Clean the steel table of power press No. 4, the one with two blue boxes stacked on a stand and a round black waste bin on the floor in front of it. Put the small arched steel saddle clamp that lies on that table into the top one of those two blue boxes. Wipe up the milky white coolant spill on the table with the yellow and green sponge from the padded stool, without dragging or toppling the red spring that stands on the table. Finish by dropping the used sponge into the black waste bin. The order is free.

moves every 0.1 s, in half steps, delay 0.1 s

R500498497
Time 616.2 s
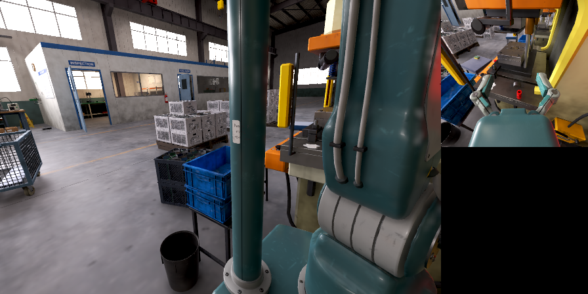C517 R631478385534506594594496466070

E507501
E526502
E554505
E585508
E613510
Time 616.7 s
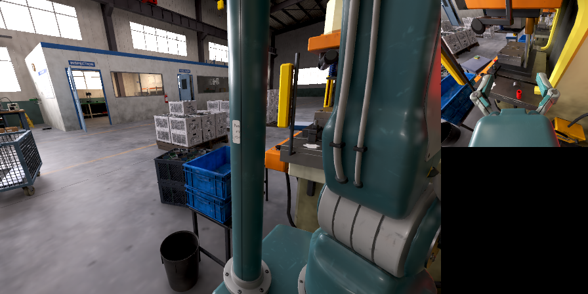C517 R631478385534506594594496466070

E636512
E652513
E660514
E659514
E650514
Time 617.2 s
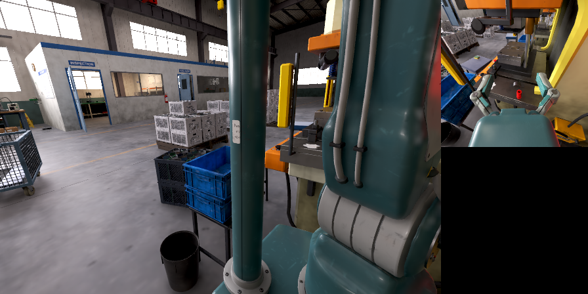C517 R631478385534506594594496466070

E633512
E608510
E578507
E546504
hold
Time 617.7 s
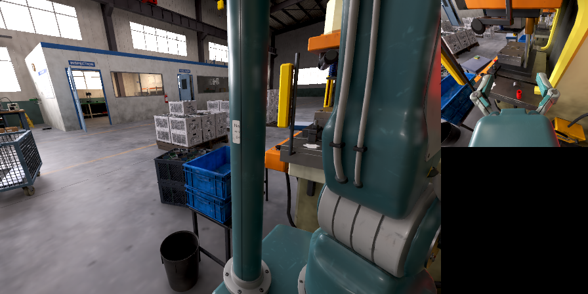C517 R631478385534506594594496466070

hold
hold
hold
hold
hold
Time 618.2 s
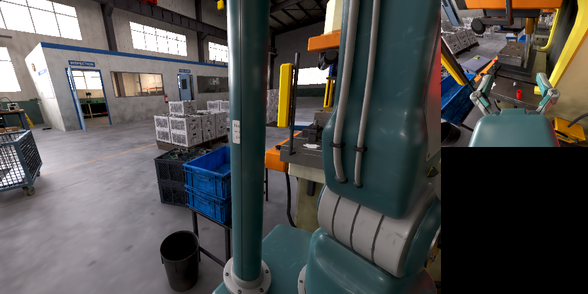C517 R631478385534506594594496466070

E498500
E487498
E464494
E435488
E404483
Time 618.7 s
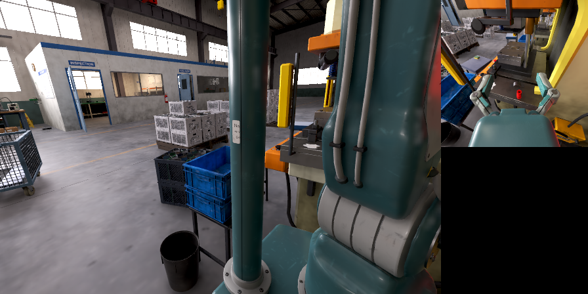C517 R631478385534506594594496466070

E378478
E358474
E344471
E338470
E340471
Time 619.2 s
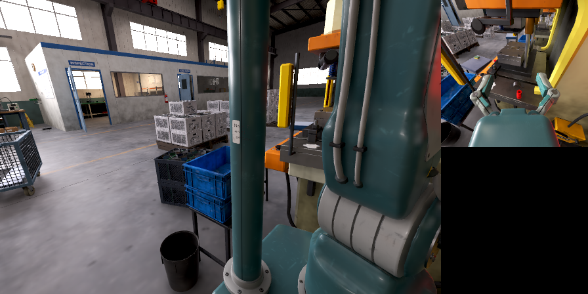C517 R631478385534506594594496466070

E350473
E367476
E392481
E422486
E454492
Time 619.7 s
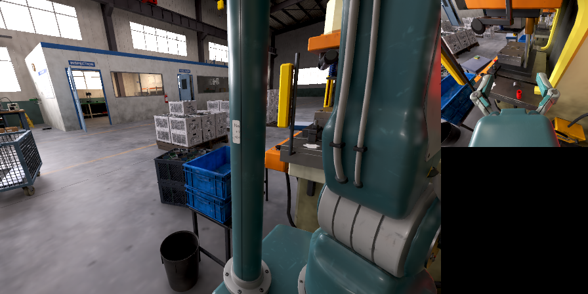C517 R631478385534506594594496466070

hold
hold
hold
hold
hold
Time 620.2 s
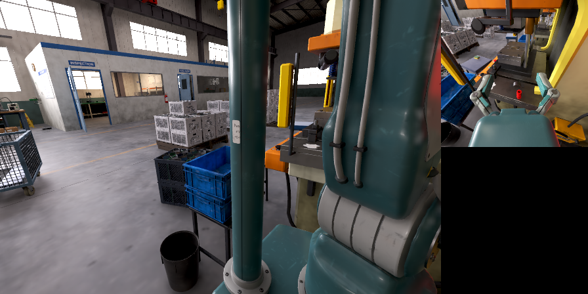C517 R631478385534506594594496466070

hold
B500501500
B500507499
B499519497
B499533494
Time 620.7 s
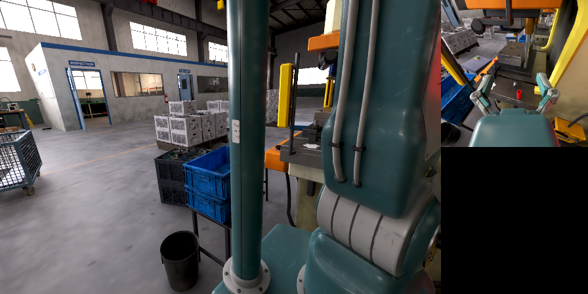C517 R630478385534506594594496466070

B499546492
B499555491
B499560490
B498562489
B498560489
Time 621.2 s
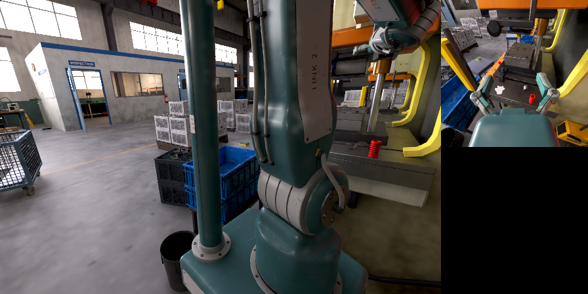C517 R612478402537506593593496463070

B499554490
B499547492
B499538494
B499526495
B500513497
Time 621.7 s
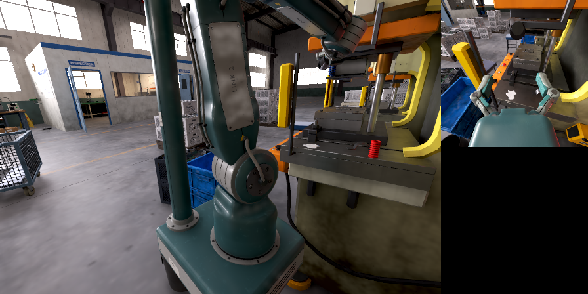C517 R595478419540506591591496460070

hold
hold
hold
hold
hold
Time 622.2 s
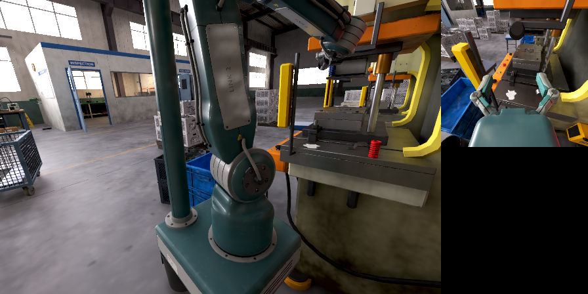C517 R596478418541506591591496459070

hold
hold
hold
hold
R501498499
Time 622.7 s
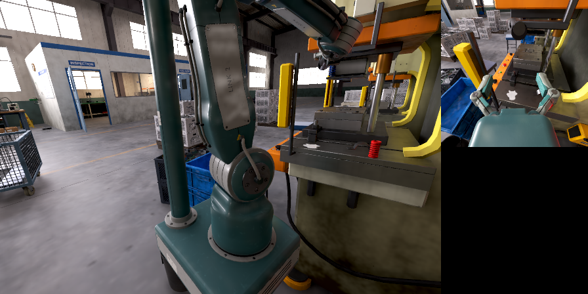C517 R595478420541506591591496459070

R508508503498504504500
R517520506497510511500
R528534512495516515500
R538544517494522520484
R543552520492526524500
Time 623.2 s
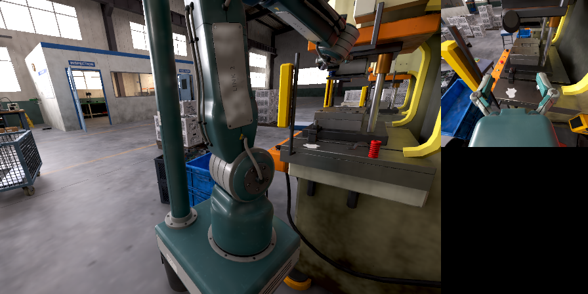C517 R600484422548513587587503451070

R545554521491526525500
R545554521489528524500
R545552521488528522500
R543554520488528522500
R543554520489528521500
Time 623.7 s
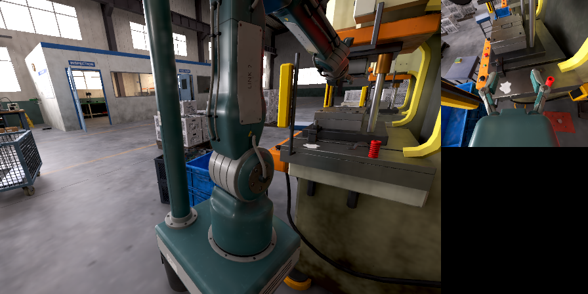C517 R612500429563533570570515430054

R543554520488530519500
R545552521487530518500
R545552521487530518500
R543552520488530517500
R543552520488532517500
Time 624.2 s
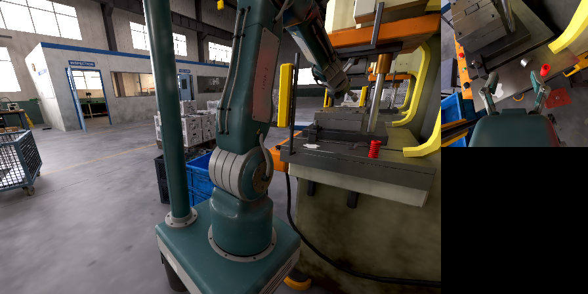C517 R625516435571553546545516412054

R543550520487532515500
R542550521488532514500
R540550520488534514500
R540552520490534512500
R542550521491532511500
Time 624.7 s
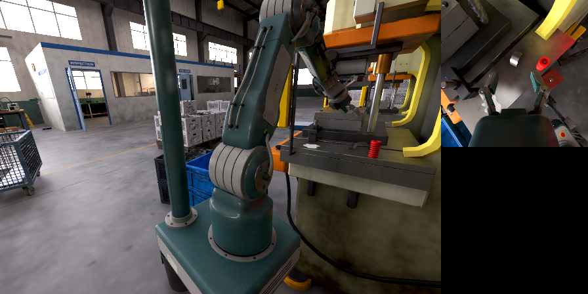C517 R637531442572567516513510401054

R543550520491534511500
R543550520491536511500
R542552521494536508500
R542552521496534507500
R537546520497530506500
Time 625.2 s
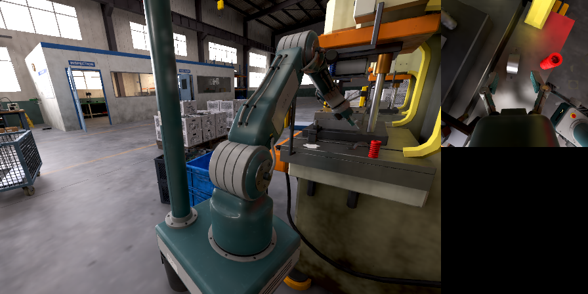C517 R649547448565575488480502402054

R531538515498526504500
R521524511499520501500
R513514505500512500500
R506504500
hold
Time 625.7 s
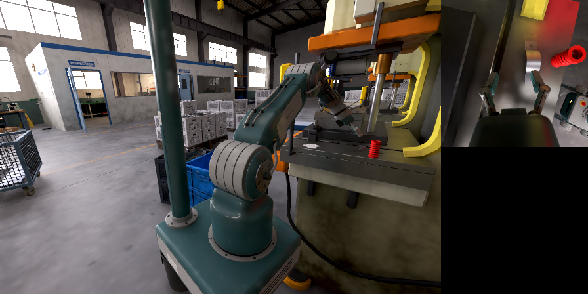C517 R655555452559576475462499408054

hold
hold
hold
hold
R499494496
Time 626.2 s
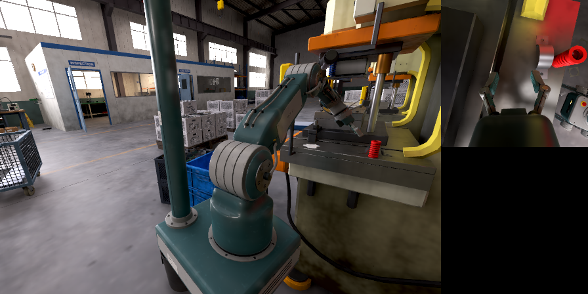C517 R655555452560576475462500408054

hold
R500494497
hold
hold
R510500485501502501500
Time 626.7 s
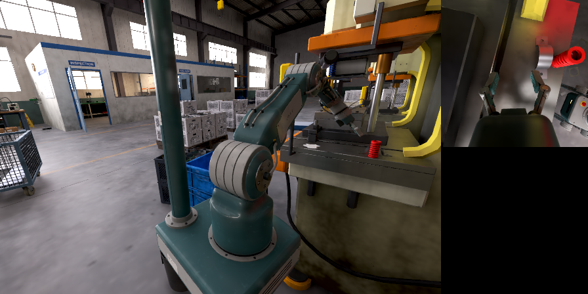C517 R655555452560576475462500408054

R524504473
R538508456500504500500
R547512448500504500500
R546514449
R538514459500502500500
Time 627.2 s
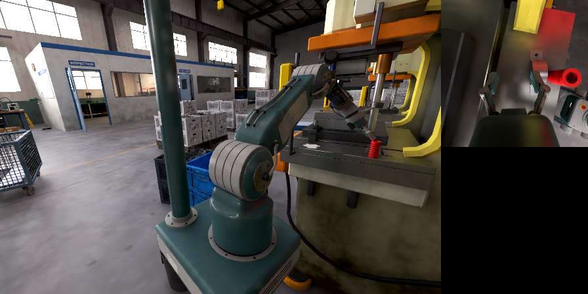C517 R664558442558577474459500409054

R529518470500502500500
R523522478
R521522481
R519524485
R515522489
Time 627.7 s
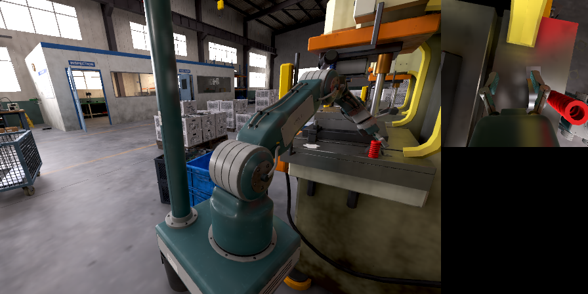C517 R672564435558577473458500409054

R512516492
R507508493
hold
hold
hold
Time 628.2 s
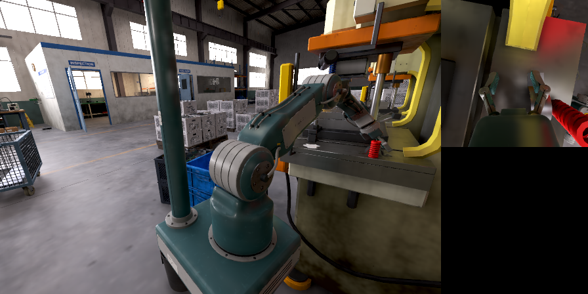C517 R674568434558577473458500409054

hold
hold
hold
R497496500
hold
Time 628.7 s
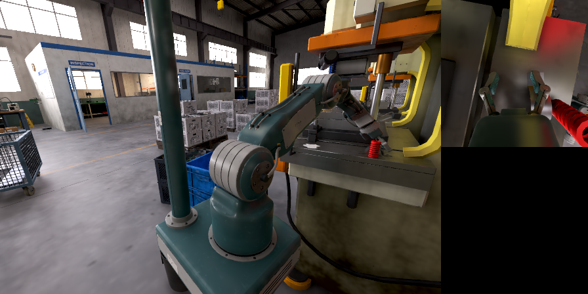C517 R674567434558577473458500409054

hold
hold
R487498504501500499500
R476498509
R470496514
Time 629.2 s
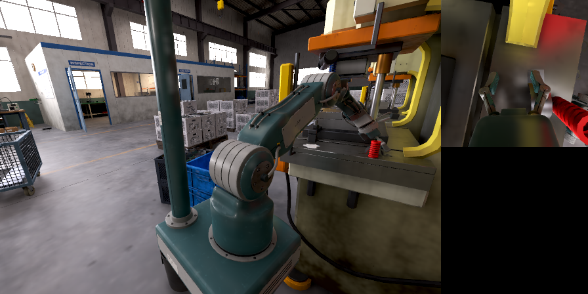C517 R672568435558577473458500409054

R470496517
R470496517
R470496514
R468498516
R470496517
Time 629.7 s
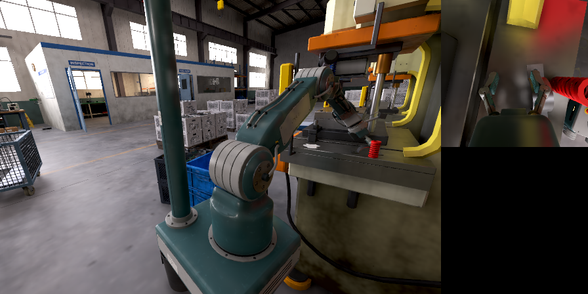C517 R665568440558577473458500409054

R473498515
R476494512
R478482509
R481464506
R476454501
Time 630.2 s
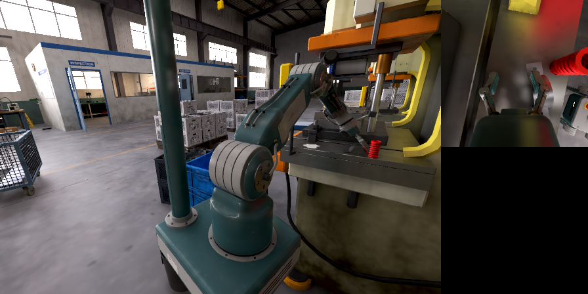C517 R657565444558577474458500409054

R465452494
R452460484500496500500
R450472476
R458482476500496500500
R471488483
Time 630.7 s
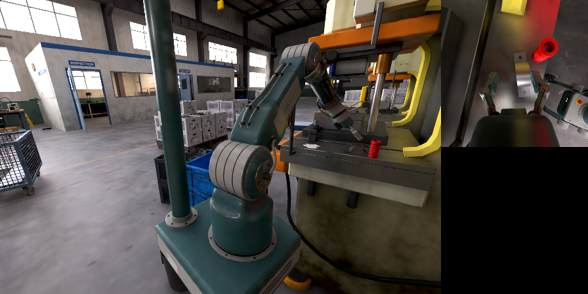C517 R647556441559577475460500408054

R485492490
hold
hold
hold
hold
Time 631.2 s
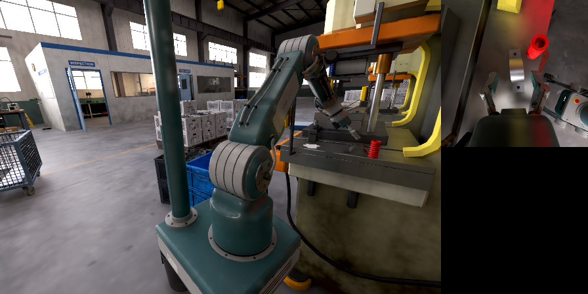C517 R644555440559577475461500408054

R501496499
hold
hold
hold
R502508493500494500500
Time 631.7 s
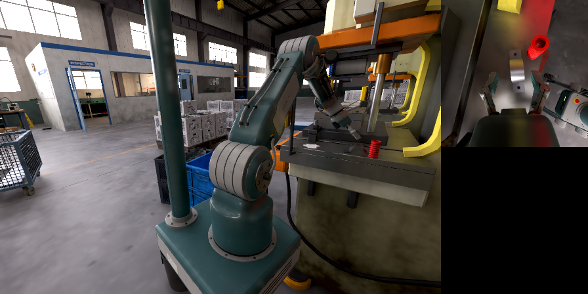C517 R644555440559577475461500408054

R505520490500490500500
R509526489500492500500
R510526490500494500500
R510526490
R512526492
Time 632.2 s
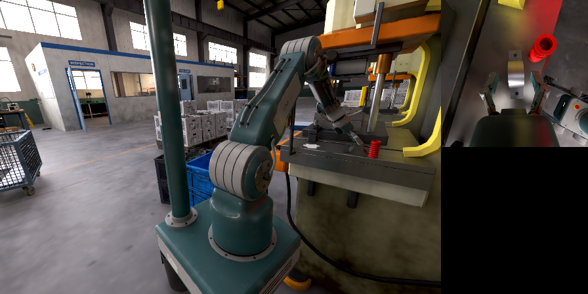C517 R646561438561577479467500406054

R512524492
R510518493
R504508496
hold
hold
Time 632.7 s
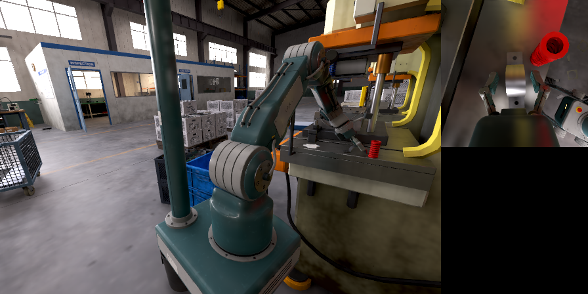C517 R648567437561577479467500406054

hold
hold
R500498497500500500460
R500498497500500500460
R500498497500500500460
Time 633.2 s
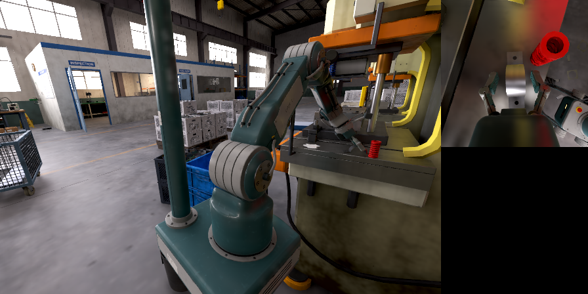C517 R648567437561577479467500406054

R499496499500500500460
R499496499500500500467
hold
R500486497
R499468499
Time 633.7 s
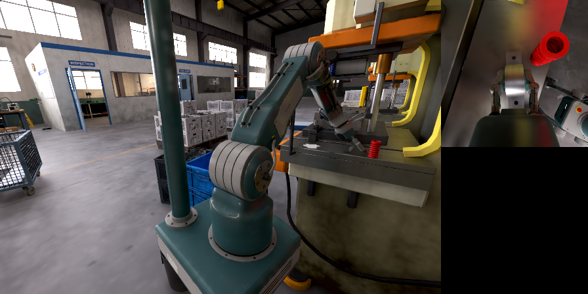C517 R648567437561577479467500406029

R497444500
R494420500
R482408495500498500500
R461410484500494497500
R442422472500490497500
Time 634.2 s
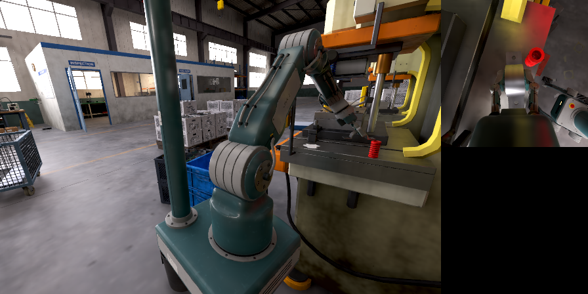C517 R645549437561576479468500405029

R425436463502486496500
R417446460500482494500
R415450462502482493500
R412456464504482493500
R408462471506478495500
